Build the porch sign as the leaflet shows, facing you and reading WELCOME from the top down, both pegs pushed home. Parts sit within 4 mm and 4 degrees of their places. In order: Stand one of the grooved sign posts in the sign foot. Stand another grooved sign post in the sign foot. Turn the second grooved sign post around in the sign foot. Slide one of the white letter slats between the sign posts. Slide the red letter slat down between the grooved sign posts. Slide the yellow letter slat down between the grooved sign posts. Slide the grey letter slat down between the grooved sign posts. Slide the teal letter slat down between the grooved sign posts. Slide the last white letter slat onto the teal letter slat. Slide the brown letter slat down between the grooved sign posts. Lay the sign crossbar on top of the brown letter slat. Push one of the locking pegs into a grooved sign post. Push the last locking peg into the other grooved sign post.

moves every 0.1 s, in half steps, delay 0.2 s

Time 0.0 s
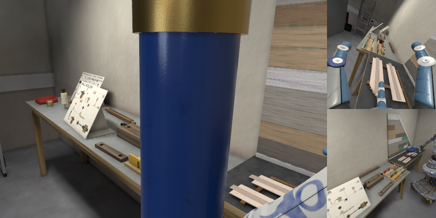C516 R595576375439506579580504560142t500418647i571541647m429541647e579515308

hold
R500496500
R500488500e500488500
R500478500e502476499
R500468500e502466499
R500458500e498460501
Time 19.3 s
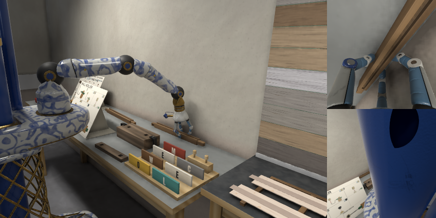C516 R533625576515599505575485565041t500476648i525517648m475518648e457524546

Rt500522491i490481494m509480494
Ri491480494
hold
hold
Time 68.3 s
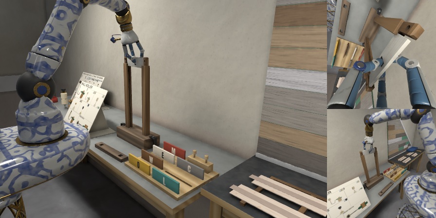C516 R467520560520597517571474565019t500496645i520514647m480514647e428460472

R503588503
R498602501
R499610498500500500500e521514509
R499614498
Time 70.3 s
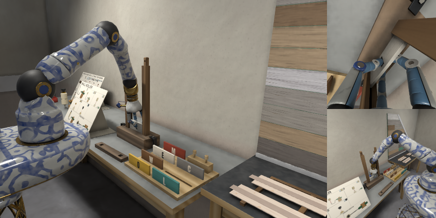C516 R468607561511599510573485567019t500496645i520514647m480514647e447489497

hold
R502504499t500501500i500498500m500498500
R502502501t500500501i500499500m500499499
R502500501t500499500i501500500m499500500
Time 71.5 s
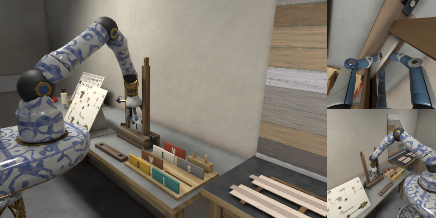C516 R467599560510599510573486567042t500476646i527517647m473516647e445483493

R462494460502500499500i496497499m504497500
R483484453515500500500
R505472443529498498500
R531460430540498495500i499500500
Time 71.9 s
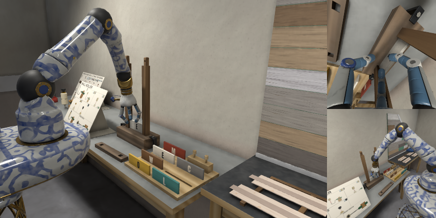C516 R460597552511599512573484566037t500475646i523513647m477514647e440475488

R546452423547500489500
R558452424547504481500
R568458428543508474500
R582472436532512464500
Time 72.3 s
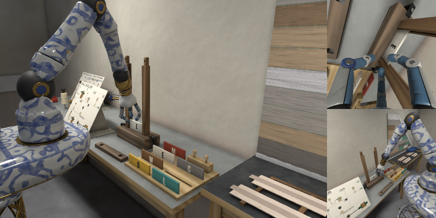C516 R467588538516590541571461558035t500475647i522513646m478513647e437463471

R599486444516518458500
R611508458488520464500
R613532472465520478500
R601546483456514499500
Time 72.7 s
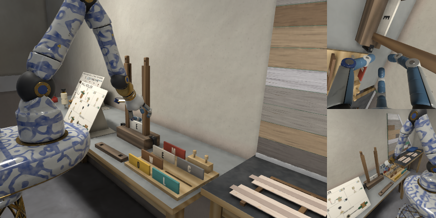C516 R485583526540574553563435543035t500475647i521513646m478513647e433463476

R587552485453508519500
R577550479457502532500
R570546477463498539500
R562544475472494541500
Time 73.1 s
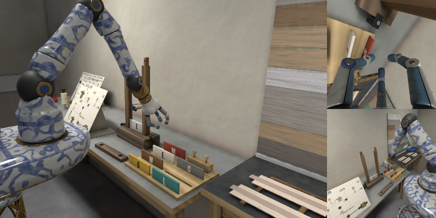C516 R505593521540588525568453556035t500475647i521513646m478513647e445472479

R550544478480492541500e595580462
R535542482487494530500e566570482
R518536489493496521500
R507520494
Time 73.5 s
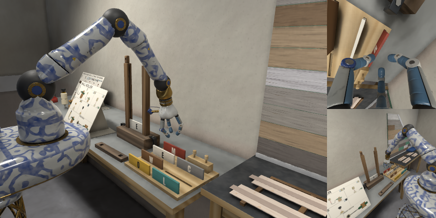C516 R516603516513599508574485565035t500475647i521513646m478513647e465487471

hold
hold
R500500500
hold
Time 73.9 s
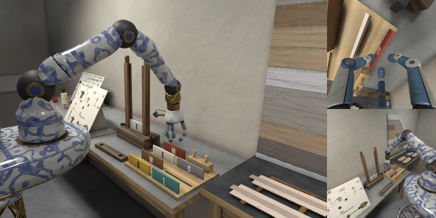C516 R518606515506600506574491566035t500475647i521513646m478513647e468490471

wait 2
R500520500
R502540499498500501500
R502550499
R499550498
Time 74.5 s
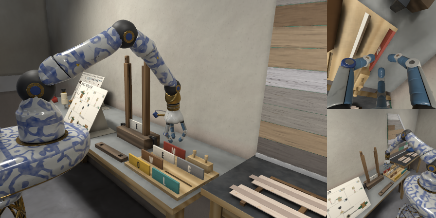C516 R518609515506600506574491566035t500475647i521513646m478513647e469493472

R497542497
R497530497
R498516499
hold
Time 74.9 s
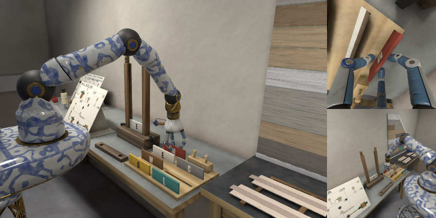C516 R518619514506600505574492567035t500475647i521513646m478513647e471499474

hold
hold
Rt500511501i498499500m502499500
Rt500512501
Rt500513499m502499500
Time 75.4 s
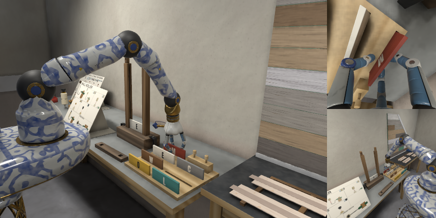C516 R518620514506600505574492567034t500475647i521513646m478513647e471499474

Rt500515496
hold
Rt500511496i500499500
Rt500513493i500497500m501497499
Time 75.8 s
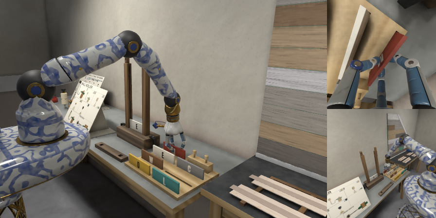C516 R518620514506600505574492567021t500492646i520513647m480513647e471499474

Rt500514493i500494500m501494499
Ri500491499m501491498
Ri500488498m502488497
Ri500485497m502485496
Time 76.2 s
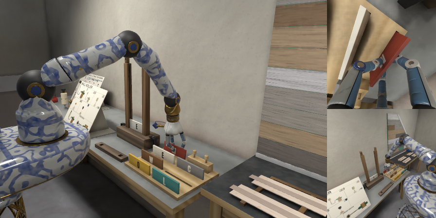C516 R518620514506600505574492567020t500496645i520515647m480515647e471499474

hold
R500496500
R500482500
R498462501
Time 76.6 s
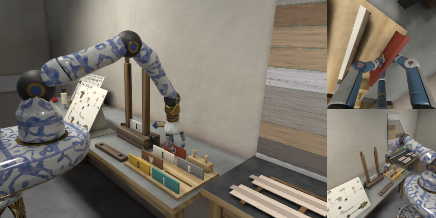C516 R518620514506600505574492566020t500494646i520512647m480512647e471499474

R494440500503500495500
R485422498507498488500
R470402498515496477500
R456388499521494470500
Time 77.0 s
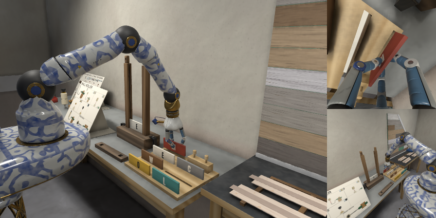C516 R517611514509599507574489566020t500493647i520512647m480512646e466489472

R446382498524492465500
R440382500526492464500
R434386501526490466500
R431390504525490470500
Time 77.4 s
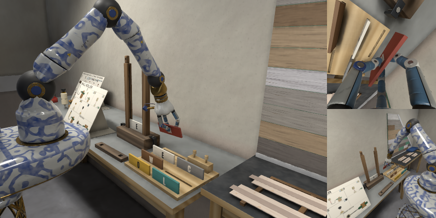C516 R508587514531592523565462566020t500493647i520511647m480512646e445465465

R428394511524490475500
R426398516521492480500
R422402525515492488500
R420404534511492495500
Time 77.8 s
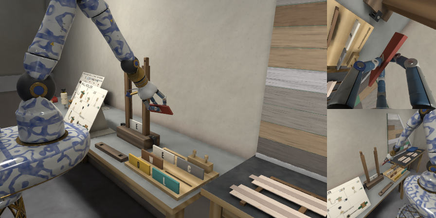C516 R494564516547578542550438560020t500493647i520511647m480512646e420452455

R423408544509496502500
R425410553504500507500
R427412565499502511500
R431414573497504511500
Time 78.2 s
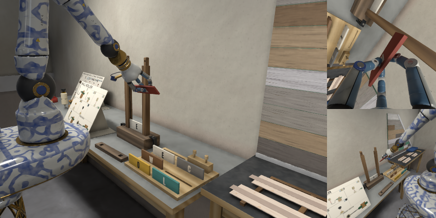C516 R478543523548572550546431556020t500493647i520511647m480512646e402449443

R436414579494508510500
R445412581494510508500
R455418580495512503500
R468432575496510501500
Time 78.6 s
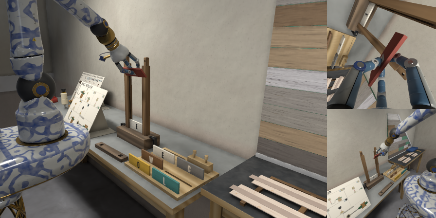C516 R464525538546577545552436556020t500493647i520511647m480512646e399449443

R487454558498508499500
R502476539
R506490521499502498500
R505496509
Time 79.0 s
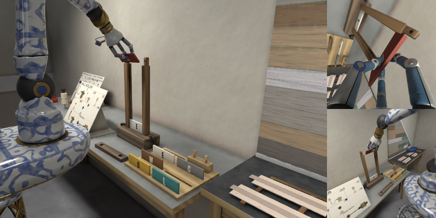C516 R458513551548578540557438554020t500493647i520511647m480512646e405449450

hold
R500500500
hold
hold
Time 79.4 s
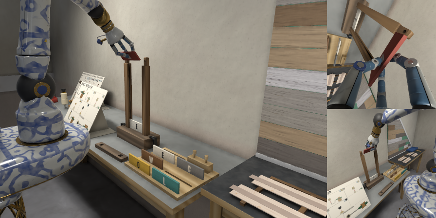C516 R459512553549578539556437554020t500493647i520511647m480512646e406450451

hold
R513502509498500507500
R524506518493500512500
R529512523493500512500
R524512518496500507500
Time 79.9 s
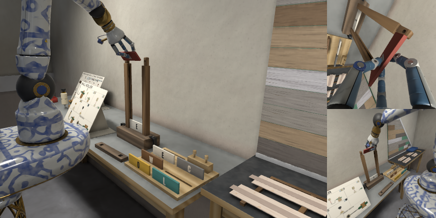C516 R461513555546581538559441555020t500493647i520511647m480512646e410450454

R518510512
R512508505497500503500e509504516
R507508502495500505500
R503508503495500505500
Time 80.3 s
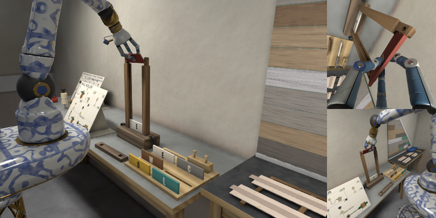C516 R465515558542584535562445557020t500493647i520511647m480512646e414452459

R501506504496502507500
R498502507494500508500
R499502504495500512500
R505502503496500516500
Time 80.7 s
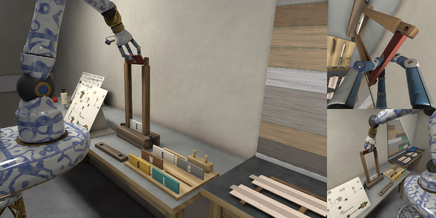C516 R465516558538587531564451558020t500493647i520511647m480512646e417453462

R511500501489502522500
R512500505480500526500
R513500509477500529500
R512502507476500527500
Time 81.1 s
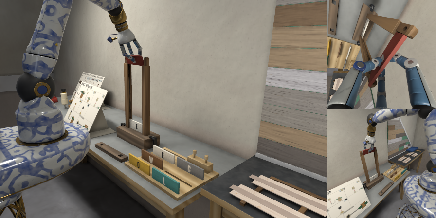C516 R466517559525594524571466562020t500493647i520511647m480512646e423456468

R507502504484500517500
R502502501
hold
hold
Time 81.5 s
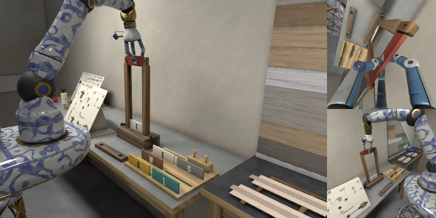C516 R467517560512598513574483565020t500493647i520511647m480512646e431462476

hold
R502512501495500505500
R505524503490500511500
R508542506486500516500
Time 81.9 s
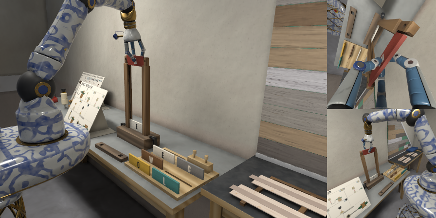C516 R467518560511599512574484565019t500493647i520511647m480512646e431463477

R508556508486502518500
R508572506491502513500
R504588501495500505500
R499602498
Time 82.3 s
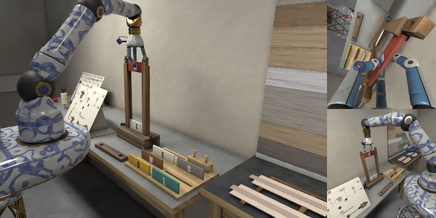C516 R468529561500600503576498565020t500493647i521511647m480512646e437470484

R498608499501500498500
R500612500
R500612500503500497500
R500614500
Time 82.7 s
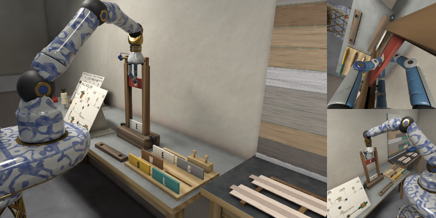C516 R468551561501600502576498565020t500493647i521511647m480512646e439472485

R498614499
R498612499503500497500
R500608500e522536521
R500594500
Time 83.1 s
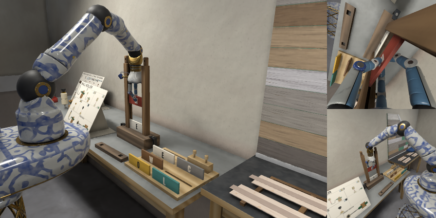C516 R468573561501600503576497565020t500493647i521511647m480512646e442476488

R500578500
R499554498
R499534498
R500514500
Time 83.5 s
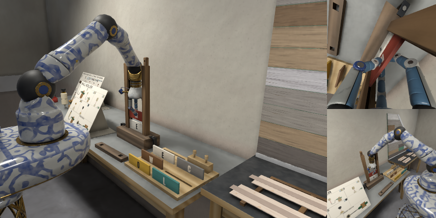C516 R468592561502600504576496565020t500493647i521511647m480512646e446485494

R499506498502500499500
Ri498501499m500499501
hold
Ri497500498m499497501
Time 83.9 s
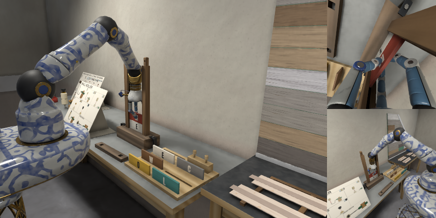C516 R468594561503600505576495565020t500494646i520512647m481513646e446485494

R502502501t500506497i499497499m500496500
Rt500498501i501497500m500497499
R505502503t500496502i502497501m500498499
R505500503t500496501i502498501m499498499
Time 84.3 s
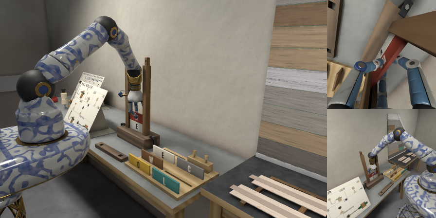C516 R468594561503600505576495565020t500497645i520516646m480516648e446485494

R503490503i502500500m497500499
R501472502t500498499i503501500m497501500
R500458500t500488499i507503499m493503500
R497456497t500481499i505502500m494502500
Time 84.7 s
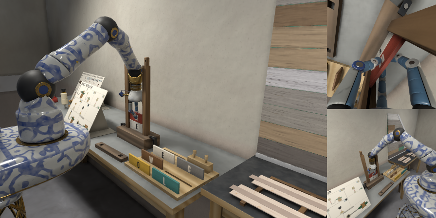C516 R469592561503600505576495565026t500491647i522515647m478515646e446485494

R489464490t500486500i502500500m497500500
R473478476t500494501i498498500m501498500
R461488465t500500501i497498500m503497500
R459492461500500500500i496497500m503497500
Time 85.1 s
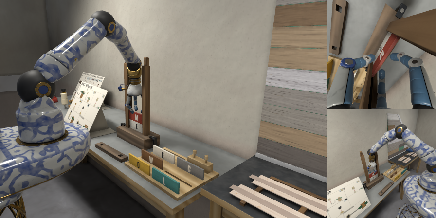C516 R466585559503600505576495565042t500474646i526516647m474516647e443479490

R467490461506500498500i496498500m503497500
R485482459517500495500
R503472451531500492500i499499500m502499500
R516464446540498485500
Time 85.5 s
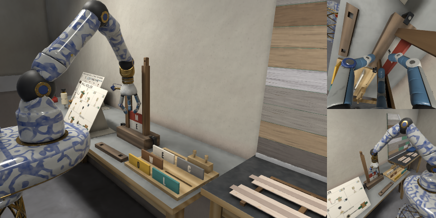C516 R460583551505599511576489565035t500475647i522513647m477513647e439470483

R529460445544500480500
R537460446545500475500
R547466444542502472500
R556474439537504467500
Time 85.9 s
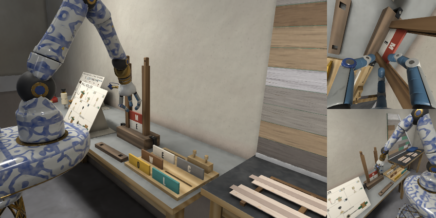C516 R466575540518590541572460557034t500475647i522512647m478512647e432458465

R561486434524508467500
R561508426504510470500
R554532415485512481500
R537552405468510496500
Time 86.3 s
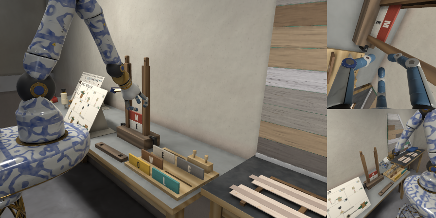C516 R478572527538575554562436545034t500475647i522512647m478512647e427455461

R521564401459508511500
R506568401458504522500
R498570399460502527500
R491570399461500533500
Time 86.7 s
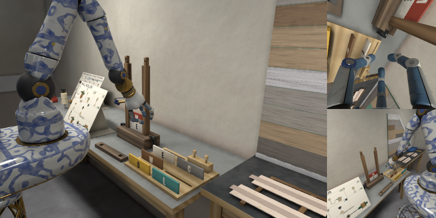C516 R483584506536587533567451556034t500475647i522512647m478512647e431457463

R488568404466498534500
R488564416473498532500
R489558435482498526500
R493546458488498518500
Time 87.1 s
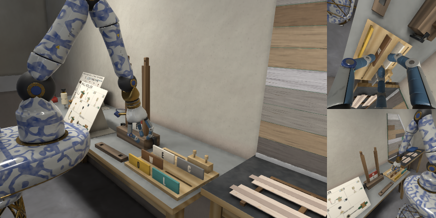C516 R480599486515598511574481565034t500475647i522512647m478512647e445463459

R497530480494500510500
R498514492
hold
hold
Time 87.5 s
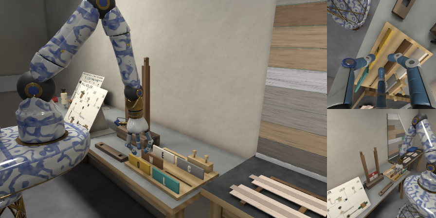C516 R479606480506600506574491566034t500475647i522512647m478512647e452468457

hold
hold
R500520500498500501500
R500542500
R499554498
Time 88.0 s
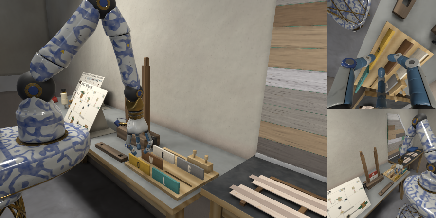C516 R479607480506600506574491566034t500475647i522512647m478512647e453469459

R497552497498500501500
R495544497
R497532497
R497516497
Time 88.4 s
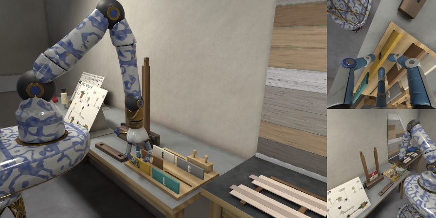C516 R479618479506600504575493566034t500475647i522512647m478512647e459476465

R499504498
R500500500
hold
Rt500510500i498499500m502499500
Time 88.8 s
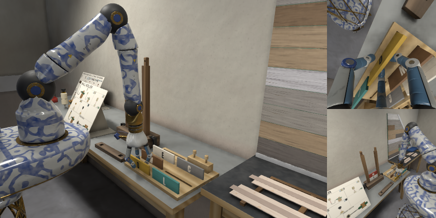C516 R478620479506600504575493566034t500475647i522512647m478512647e460478467

Rt500513500
Rt500514499
Rt500514497
Rt500510497
